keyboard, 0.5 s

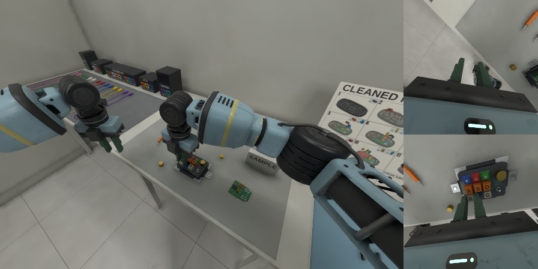R -69 410 312, -4 100 -1, 85 2 -53, 15. L -305 376 332, 0 100 -1, 100 0 1, 30. Base. Head 0 43. Camera 456, 0 68 73, 100 0 0

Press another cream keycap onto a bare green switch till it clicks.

R> z5
